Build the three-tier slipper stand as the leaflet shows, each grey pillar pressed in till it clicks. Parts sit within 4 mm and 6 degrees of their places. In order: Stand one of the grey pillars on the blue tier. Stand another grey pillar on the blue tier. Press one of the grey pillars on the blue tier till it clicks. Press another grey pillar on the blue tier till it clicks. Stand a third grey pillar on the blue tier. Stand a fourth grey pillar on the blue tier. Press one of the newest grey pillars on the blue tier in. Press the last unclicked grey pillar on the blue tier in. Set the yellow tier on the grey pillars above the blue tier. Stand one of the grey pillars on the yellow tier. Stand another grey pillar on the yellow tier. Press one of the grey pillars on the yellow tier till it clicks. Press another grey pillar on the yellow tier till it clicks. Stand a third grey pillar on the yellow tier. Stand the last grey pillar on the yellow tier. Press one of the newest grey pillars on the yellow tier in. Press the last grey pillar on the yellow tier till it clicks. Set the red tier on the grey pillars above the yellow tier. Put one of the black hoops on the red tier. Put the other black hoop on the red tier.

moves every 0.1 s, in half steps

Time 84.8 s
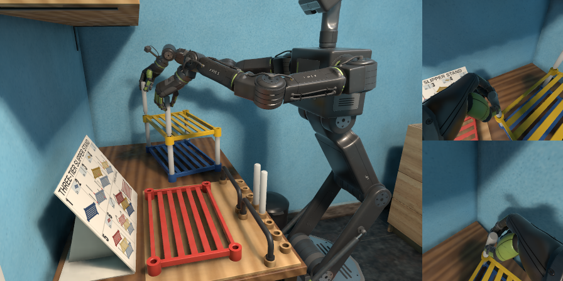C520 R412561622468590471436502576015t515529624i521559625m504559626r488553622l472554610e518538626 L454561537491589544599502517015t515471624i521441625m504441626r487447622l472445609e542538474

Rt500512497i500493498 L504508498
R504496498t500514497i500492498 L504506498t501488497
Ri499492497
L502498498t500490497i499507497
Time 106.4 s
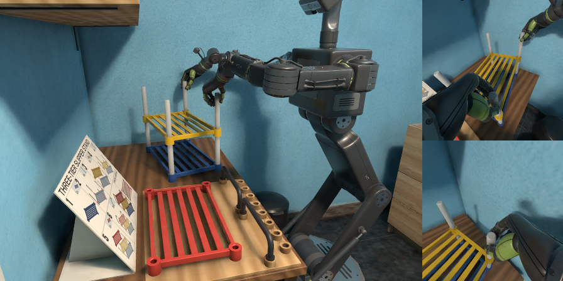C520 R462563647460585465433500574016t515529624i521559626m504560625r488554622l473555610e563555670 L503563561518589542593498463015t514472624i521442625m504441625r487448622l472445609e547528460

L502498498
hold
hold
R502498498t501509498i500495498m500496498 L504502498t501490498i500507498m501503499
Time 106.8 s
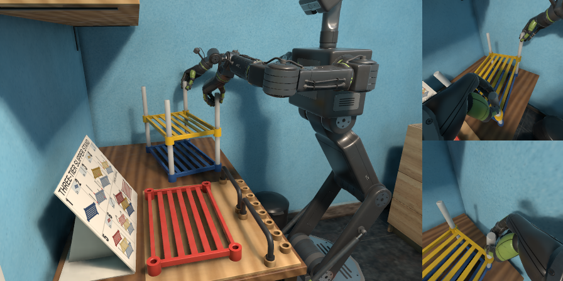C520 R462563647460585464433500574016t515529624i521559626m504560625r488554622l473555610e564555670 L503563561518589542593498463015t514472624i521442626m504441625r487448622l472445609e547528460

R502502498t500503499i500498499m500499499 L504506498t500497499i500502499m500501499
Rt500499500i500501500m500501500r500501500l500501500 Lt500501500i500499500m500499500r500499500l500499500
R504494498t500497500i500503500m500503500r500504500l500504500 L502494498500500502500t500503500i500497500m500497500r500496500l500496500
R504478496505500494500t500495500i500505500m500505500r500506500l500506500 L504466496493500505500t500505500i500495500m500495500r500494500l500494500
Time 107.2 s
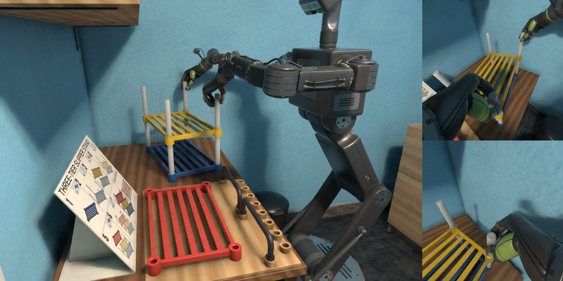C520 R462563647461585465433500574021t515526625i521561625m504562625r488556622l473558610e564555670 L503563561518589542593499464020t514474625i521439626m504439625r487445622l472443609e547529460

R502460496509500489500t500485500i500518500m500517500r500518500l500520500 L504440498487500507500t501515500i500481500m500483500r500476500l500480500
R504448498513500485500t500490500i500516500m500514500l499516500 L496436504483500508500t501510500i500484500r500479500
R502446500516500483500t500495500l500511500 L481448508483500508500t501505500l500488500
R491460509516500483500r500508500l500507499 L473472511487500505500t500499500r500495499l501493499
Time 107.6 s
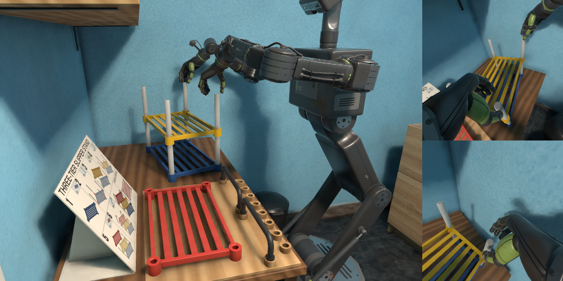C520 R462554647471592474433500574047t515516625i521577625m504577625r488573622l473576610e555549668 L500551562512594531593500464047t515485625i521423626m504423626r487423622l472424610e546518465

R480478518511500487500 L473496512494500503500
R478492520509500491500 L483512506
R484498519507500495500 L496520500500500502500
R493506511 L502520496
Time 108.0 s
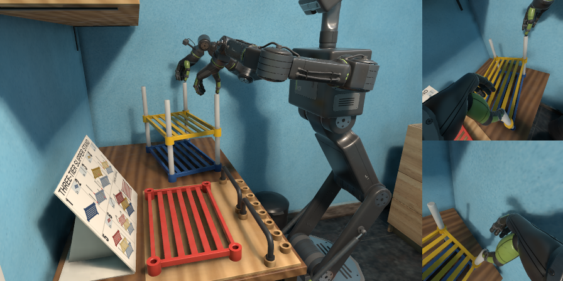C520 R457553652477595479433500574047t515516625i521578625m504577625r488578622l473580609e548548663 L497553563511595530593500464046t517484625i521423626m504422626r487422621l473421609e544518469

R502518502 L504528496
R502522500 L504532498t496500500
R500526500500500498500 L504534500498500500500t496500500e498506504
R496530500t497501500 Lt495502500e498506504
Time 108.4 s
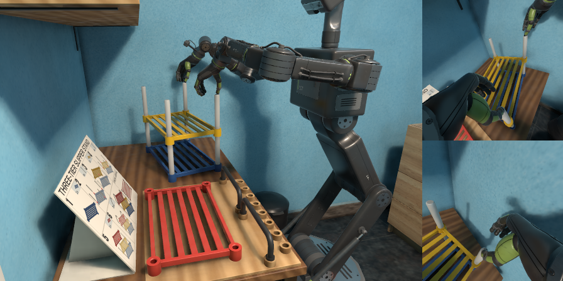C520 R458554652476595479433500574045t519517624i521578625m504577625r488578622l473580609e549549664 L497553563512595529593500464044t518481624i521423626m504422626r487422621l473421609e544518469

R494532499t495500500 L498530504t494503501
Rt494499500 L498516504t493504501
R494528497t493498500 L498502504t493504501
R494516495t492498500 L498488504t493505501
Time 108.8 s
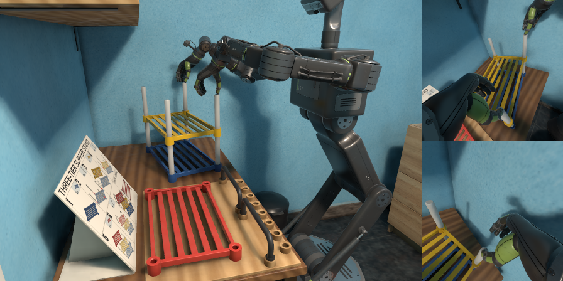C520 R458555652477595478433501574046t519516624i521578625m504577625r488578622l473580609e549549664 L497553563512595528593499464045t514483624i521423626m504422626r487422621l473421609e544518470

R494500495t491499500 L500478500
R496486496t491499500 L502480498t500501500
R502476496 Lt503499500
R508476497t499501500 Lt504498500
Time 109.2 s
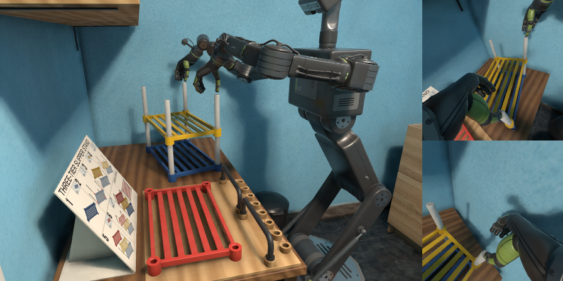C520 R457552652478595479433501574048t510515624i521578625m504577625r488578622l473580609e546548662 L497551563512595529593500464047t513485625i521423626m504422626r487422621l473421609e545517470

Rt504501501
hold
Rt503501500
hold
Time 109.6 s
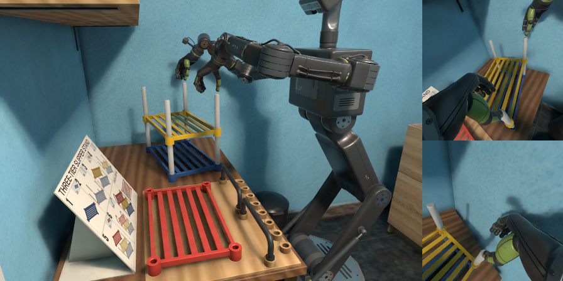C520 R457551652478595479433500574046t514516624i521578625m504577625r488578622l473580609e547548662 L497550563511595529593500464046t515484625i521423626m504422626r487422621l473421609e545516469

Rt501500500
R501486490t501488500i500511500m500512500r500512500l500511500 L503490490500498502500t500511500i500489500m500489500r500488500l500489500
R500466478502496500500t500476500i500523500m500524500r500521500l500521495 L504476476500496504500t500515500i500485500m500485500r500485500l500486499
R497464451504490500500t500470496i500530495m500530497r500528497l500522491 L507482450497494506500
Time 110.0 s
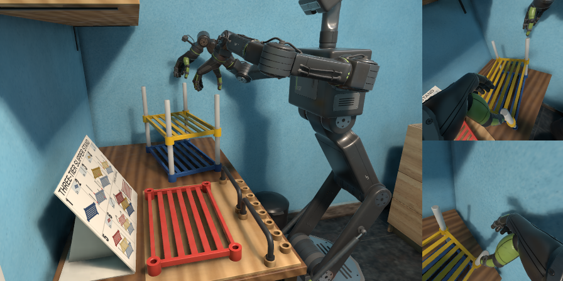C520 R457547649478595480431500573082t515499625i521596626m504596626r487594622l473596607e544547661 L497548560509595528594502466070t515495625i521410626m504410626r487410621l472408608e545515467

R492482419504484498500t500472492i500527490m500530491r500526493l500521488 L509512423495490510500l500496499
R485496398506480499500t498480491i500519491 L507536404495486514500e531510427
R484502392506480499500t497489494r500513494 L507542400495486514500e537514423
R486502392506478499500i500504498m500503498 L509540400495486514500e541518428
